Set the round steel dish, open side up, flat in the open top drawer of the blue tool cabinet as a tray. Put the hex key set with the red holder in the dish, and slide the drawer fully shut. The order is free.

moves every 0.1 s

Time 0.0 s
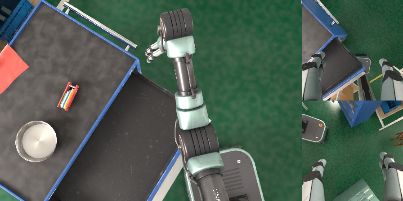C583 R635734344464593505451477584126t500425646i512574647m488574647e664710268 L515734319500600500598500522126t500575645i512426647m488426647e531703245

R500499498 L500499498t500499500i500501500m500501500
L493501496501499501500t500491500i500509500m500509500
L482505493502498503500t500488500i500512500m500512500
L471509489503498506500t500489500i500511500m500511500
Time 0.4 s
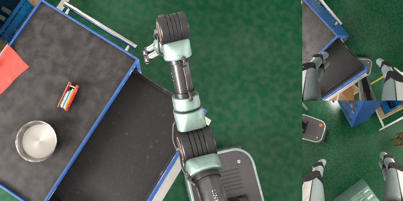C583 R635734344464593505451477584126t500425646i512574647m488574647e664710268 L510736317497600502597503523113t500566646i512436647m488436647e530705244

L464510486504497507500t500491500i500511500m500511500
L459512484505496508500t500493500i500511500m500511500
L455513482505496510500t500494500i500511500m500511500
L455513480505497511500t500494500i500511500m500511500
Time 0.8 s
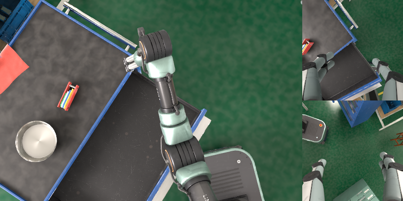C583 R635734344464593505451477584126t500425646i512574647m488574647e664710268 L491741311483598509595514529092t500557646i512448647m488448647e523713236

L454513478505497511500t500494500i500511500m500511500
L455511478505496511500t500493500i500511500m500511500
L456510477506497512500t500492500i500510500m500510500
L457510475506497512500t500491500i500505500m500505500
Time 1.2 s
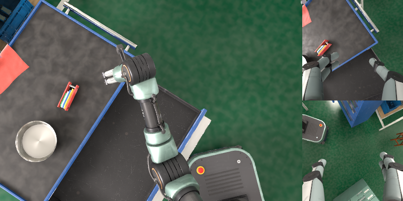C583 R635734344464593505451477584126t500425646i512574647m488574647e664710268 L471747302466593515590527535071t500549646i512460647m488460647e514721224

L459509474505497512500t500491500i500504500m500504500
L459508472504498513500t500491500
L461507472504498513500t500500499i500504499m500504499
L462506472504498512500t500489498i500511498m500511498
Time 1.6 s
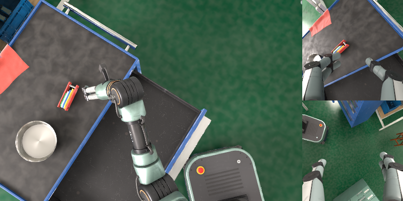C583 R635734344464593505451477584126t500425646i512574647m488574647e664710268 L452750291449584520582540540061t500542646i512464646m488464646e505726208

L462505471504499512500t500496499i500503499m500503499
L462503470504499513500t500486498i500507499m500507499
L464502469503499513500t500502501i500494501m500494501
L465502469503500513500
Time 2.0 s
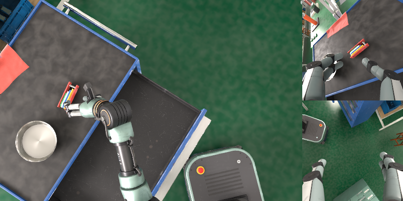C583 R635734344464593505451477584126t500425646i512574647m488574647e664710268 L437752280436573523574551544046t500532644i512469646m488469646e496726191

R501499499 L465501468502500512500
L468500470502500511500
L471500472502500510500
L477499477501500508500
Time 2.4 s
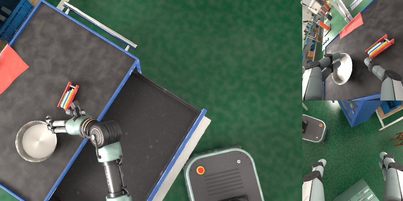C583 R634734344464593505451477584126t500425646i512574647m488574647e664710268 L421752266424560525564562545057t500538646i512463647m488463647e488720176

L482498482500500507500
L490498489500500504500
L497499495
hold
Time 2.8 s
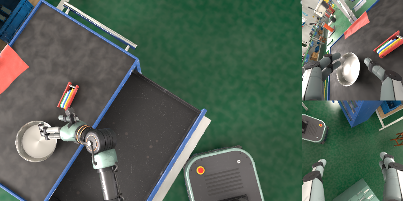C583 R634734344464593505451477584126t500425646i512574647m488574647e664710268 L416752263421556526561565545058t500538646i512463647m488463647e485717171

L501498499
Lt500499500i500501500m500501500
L499505497t500491500i500509500m500509500
L496516494t500488500i500512500m500512500
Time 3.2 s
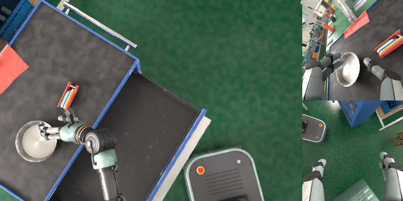C583 R634734344464593505451477584126t500425646i512574647m488574647e664710268 L416754262421556526561565545050t500534646i512467647m488467647e485717171

L494524493t500488500i500512500m500512500
L492528492t500498500i500501500m500501500
L492529492t500490497i500507498m500507498
L492529491t500496500i500504500m500504500
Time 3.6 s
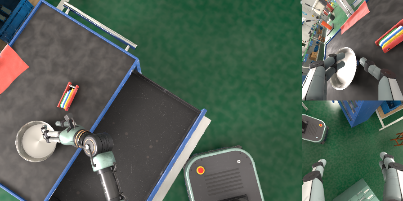C583 R634734344464593505451477584126t500425646i512574647m488574647e664710268 L412767259421556525561565545031t500524645i512475646m488475646e488721171

L494524493t500491498i500507499m500507499
L495521494t500483494i500513497m500513497
L497513496t500497500i500502500m500502500
Lt500505502i500498501m500498501
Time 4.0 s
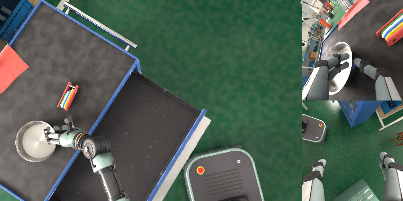C583 R634734344464593505451477584126t500425646i512574647m488574647e664710268 L409775257421556526561565545010t500511642i512484644m488484644e491724173

hold
hold
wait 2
L501498498t500501500
L502497498
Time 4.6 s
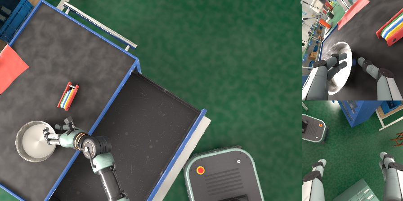C583 R634734344464593505451477584126t500425646i512574647m488574647e664710268 L409775257421556526561565545025t500521645i512479646m488479646e491724173

L502497498
hold
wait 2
Lt500495500i500504500m500504500
hold
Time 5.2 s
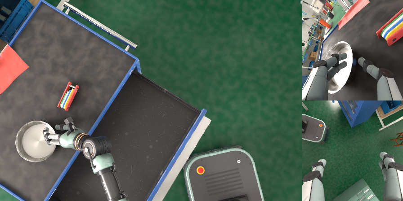C583 R634734344464593505451477584126t500425646i512574647m488574647e664710268 L410775257421556526561565545025t500521645i512479646m488479646e491723172

Li500504500m500504500
Lt500495500i500504500m500504500
Lt500495500i500504500m500504500
Lt500495500i500504500m500504500
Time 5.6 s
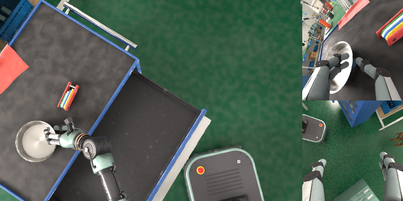C583 R634734344464593505451477584126t500425646i512574647m488574647e664710268 L410775257421556526561565545013t500515645i512484646m488484646e491723172

Lt500495500i500504500m500504500
Lt500495500i500504500m500504500
Lt500495500i500504500m500504500
Lt500501500i500504500m500504500
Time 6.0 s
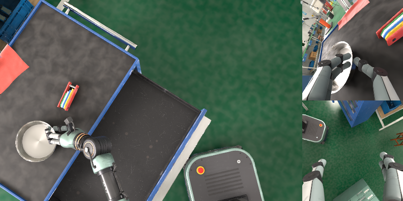C583 R634734344464593505451477584126t500425646i512574647m488574647e664710268 L410775257421556526561565545005t500511646i512488647m488489646e491723172

Li500499500m500504500
Li500500499m500504500
Lm500505500
Lt500493498i500505499m500503499
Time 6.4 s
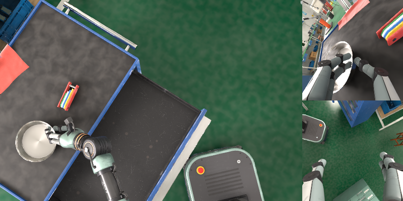C583 R634734344464593505451477584126t500425646i512574647m488574647e664710268 L410775257421556526561565545005t500512646i512489646m488493647e491723172

Lt500483492i500513495m500510495
Lt500474485i500520491m500517490
L501493499t500473483i500522489m500519488
L501485499t500474484i500522489m500519489
L501476499t500475485m500519489
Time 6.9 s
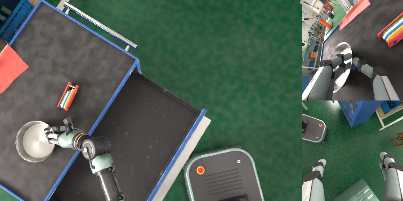C583 R634734344464593505451477584126t500425646i512574647m488574647e664710268 L409771257421556526561565545000t500507644i512492645m488495646e490722171

L501470499
L502470498t500477486m500520488
L501473499
L501481499t500481489m500521488
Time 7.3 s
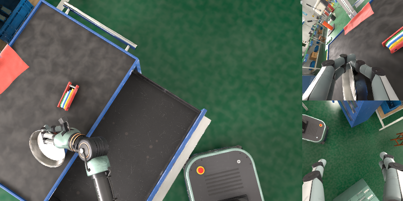C583 R634734344464593505451477584126t500425646i512574647m488574647e664710268 L409761257421556526561565546000t500503642i512499643m488496645e484716168

L502490499t500480487i500513493m500518490
hold
hold
hold
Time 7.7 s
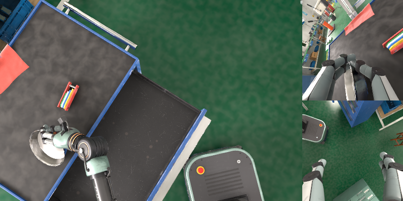C583 R634734344464593505451477584126t500425646i512574647m488574647e664710268 L409759257421556526561565546000t500503642i512499643m488496645e483715168

L506506504
L510513510
L512517513
L511519513
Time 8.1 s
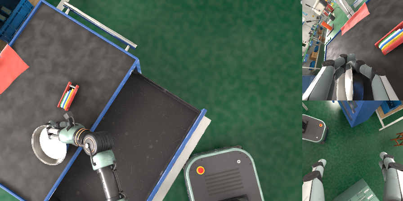C583 R635734344464593505451477584126t500425646i512574647m488574647e664710268 L413765261421556525561565545000t500503642i512499643m488496645e488721172

L509519510
L508517508
L506514505
L504513504
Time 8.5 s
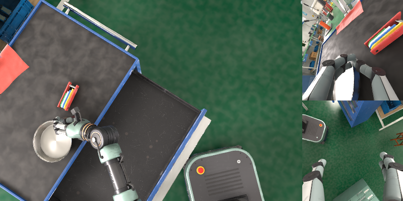C583 R635734344464593505451477584126t500425646i512574647m488574647e664710268 L416773265421556525561565545000t500504643i512499643m488494645e494727178

L502508502
hold
hold
hold
Lt500489494i500506497m500511495
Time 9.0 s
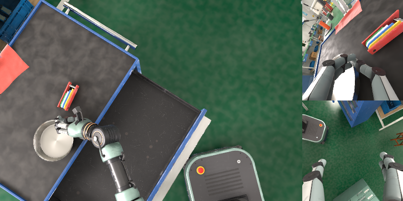C583 R635734344464593505451477584126t500425646i512574647m488574647e664710268 L416774266421556525560566545000t500504643i512500643m488493645e496728180

Lt500499500i500501500m500501500
Lt500501500i500499500m500499500
Lt500502500i500497500m500497500
Lt500503499i500497499m500496500
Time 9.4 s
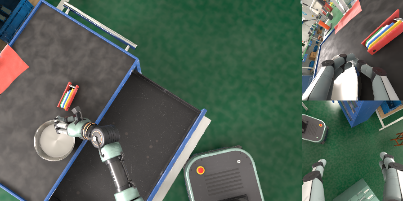C583 R634734344464593505451477584126t500425646i512574647m488574647e664710268 L416774266421556525561565545000t500506644i512497644m488492646e496728179

Lt500509500i500490500m500491500
Lt500516501i500486502m500489500
Lt500515502i500486503m500491501
Lt500508502i500490503m500494501
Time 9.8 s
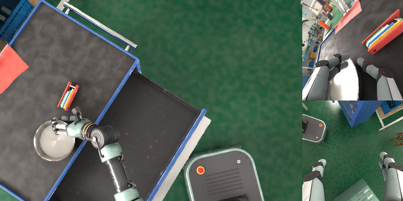C583 R635734344464593505451477584126t500425646i512574647m488574647e664710268 L416774265421556526561565545022t500521645i512484645m488481646e495727179

Li500494502
L505499497501499500500
L511499493501497499500i500498500
L514501490501495498500
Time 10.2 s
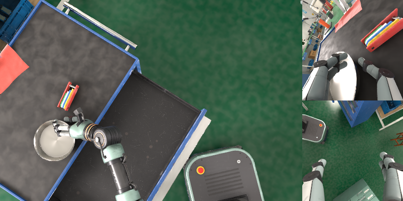C583 R634734344464593505451477584126t500425646i512574647m488574647e664710268 L419774264421557524560564548025t500522645i512480647m488480646e496728178

L515502489501494497500
L515502489501494497500
L513503489501495498500
L509502492501496499500
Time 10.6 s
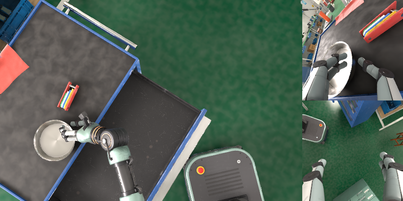C583 R635734344464593505451477584126t500425646i512574647m488574647e664710268 L424776259422559518559561554025t500522646i512479646m488480646e497729175

L505501496
hold
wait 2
Lt500495500i500505500m500505500
hold
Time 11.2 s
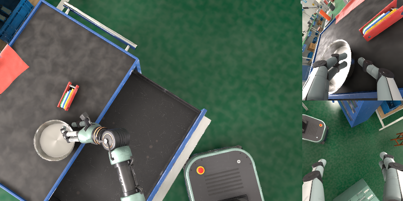C583 R635734344464593505451477584126t500425646i512574647m488574647e664710268 L425777259422559518558561554024t500521646i512480646m488480647e498730174

Lt500495500m500505500
Lt500495500i500505500m500505500
Lt500495500i500505500m500505500
Lt500495500i500505500m500505500
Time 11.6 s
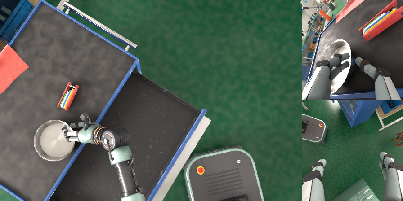C583 R635734344464593505451477584126t500425646i512574647m488574647e664710268 L425777259422560518558561554013t500515646i512485647m488486647e498730174

Lt500495500i500505500m500505500
Lt500495500i500501500m500505500
Lt500495500i500499500m500505500
Lt500495500i500499500m500505500
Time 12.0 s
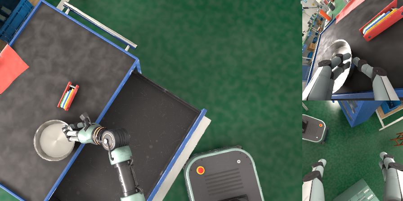C583 R635734344464593505451477584126t500425646i512574647m488574647e664710268 L425777259422559518558561554003t500510646i512488647m488491647e498730174

L501494499t500495497i500506498m500504498
L501485498t500485491i500515494m500512494
L501476498t500476484i500523489m500519488
L501469499t500474483i500523488m500520488
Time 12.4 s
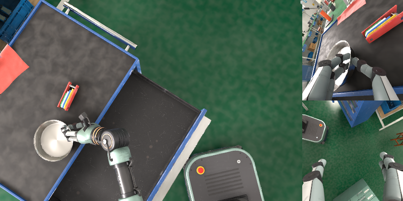C583 R634734344464593505451477584126t500425646i512574647m488574647e664710268 L425772259422560518558560554000t500506644i512488647m488495646e496728173

L501468499500500500500t500475484i500524488m500519489
L501471498t500476486i500525488m500520489
L502480498t500477486
L501490499
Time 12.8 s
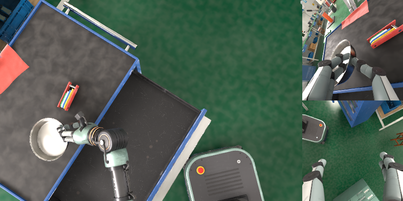C583 R634734344464593505451477584126t500425646i512574647m488574647e664710268 L425761258422560518559560555000t500505643i512488647m488494646e490723170

L501496499
hold
hold
L515497501500505501500
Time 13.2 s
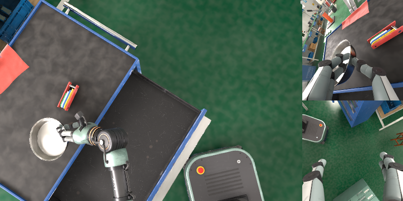C583 R634734344464593505451477584126t500425646i512574647m488574647e664710268 L425760259422560518559560554000t500506643i512488647m488494646e490722171

L530497503500510501500
L543496505499514501500
L550496506499516501500
L551497507500517501500
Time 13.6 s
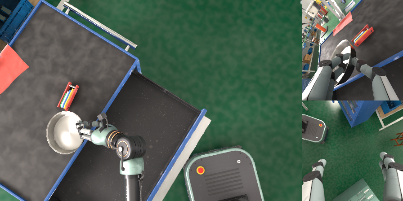C583 R634734344464593505451477584126t500425646i512574647m488574647e664710268 L444760262428560534569560540000t500506644i512488647m488494646e492723163

L552497508500517501500i500525487
L553497508500518501500
L551497508500518501500
L551497507500518501500
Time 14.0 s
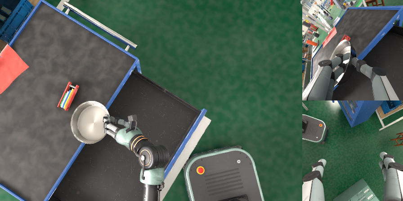C583 R634734344464593505451477584126t500425646i512574647m488574647e664710268 L467759266439559552577561520000t500506644i512488647m488494646e500728156

L551497507500517501500
L551498508500517501500
L550499508500518501500t500478487i500526486
L546503507500518500500
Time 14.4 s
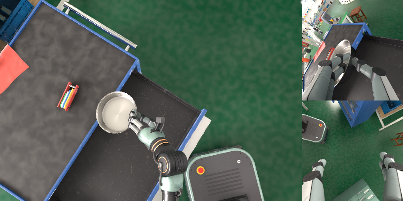C583 R635734344464593505451477584126t500425646i512574647m488574647e664710268 L489760269454559567579562500000t500506644i512488647m488494646e513735152

L541510506500517500500
L534523505500513501500
L526535504500508501500
L516544501500504500500
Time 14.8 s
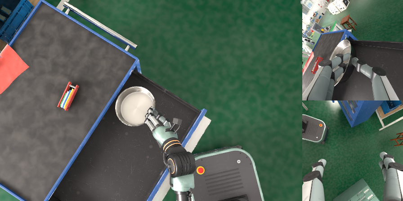C583 R635734344464593505451477584126t500425646i512574647m488574647e664710268 L502772272465559573577562487000t500506644i512488647m488494646e530740150

L508548500
L502550499
L500546498
L500541497
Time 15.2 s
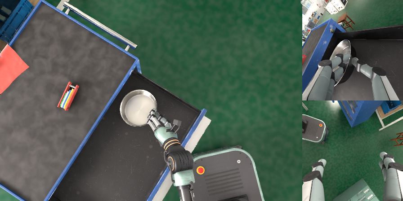C583 R635734344464593505451477584126t500425646i512574647m488574647e664710268 L503791272466559573578562486000t500506644i512488647m488494646e538742152

L501531498
L501522499
L500518499
L500510499
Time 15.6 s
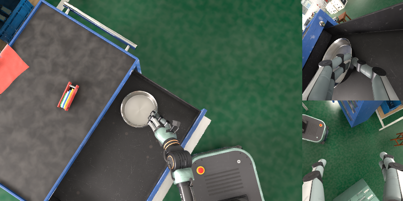C583 R635734344464593505451477584126t500425646i512574647m488574647e664710268 L504803272466559573577562486000t500506644i512491646m488494646e540743155

hold
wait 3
L500499499500500500500t500483491i500517492m500516492
Lt500494498i500506498m500506498
Lt500501500i500499500m500499500
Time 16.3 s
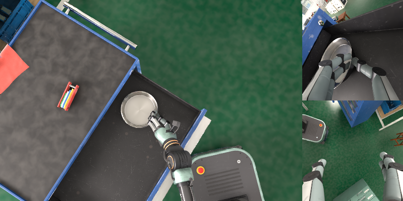C583 R635734344464593505451477584126t500425646i512574647m488574647e664710268 L504804272466559573578562486000t500506644i512491646m488494646e540743155

Lt500502500i500498500m500498500
Lt500503499i500497499m500497499
Lt500503499i500496499m500496499
Lt500514500i500488500m500486500
Lt500517501i500487501m500485501
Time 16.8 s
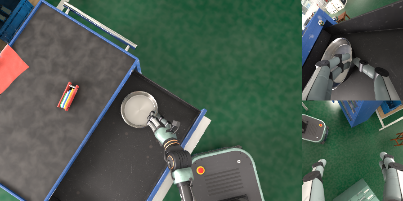C583 R635734344464593505451477584126t500425646i512574647m488574647e664710268 L504803272466559573577562486009t500513644i512485645m488488646e540743155

Lt500513501i500490501m500487501
hold
hold
hold
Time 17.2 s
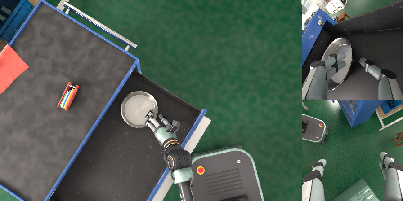C583 R635734344464593505451477584126t500425646i512574647m488574647e664710268 L504803272466559573577562486033t500526645i512475646m488475647e540743155

L500497499
L503484499
L504468498
L501457498501499497500
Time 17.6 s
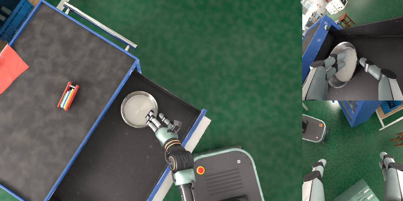C583 R635734344464593505451477584126t500425646i512574647m488574647e664710268 L505794272466559573578561487033t500526645i512475646m488475647e540743153

L495452500501498494500
L486453502502496491500
L478455503502495489500
L471459504502495488500
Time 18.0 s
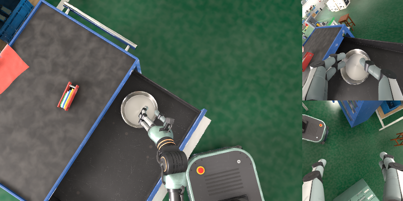C583 R635734344464593505451477584126t500425646i512574647m488574647e664710268 L498774273471562573587549493033t500526645i512475646m488475647e524739151

L465466504503495487500
L458473504503496488500
L454481504502497491500
L452488505502497492500
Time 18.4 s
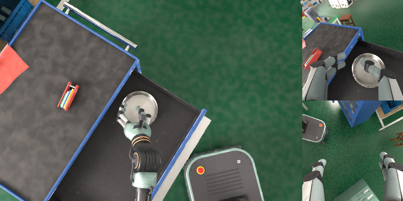C583 R634734344464593505451477584126t500425646i512574647m488574647e664710268 L479765276477564573594534499033t500526645i512475646m488475647e494722153

L452492505502496492500
L451494504502496492500
L450495504502497492500
L451495504502497492500
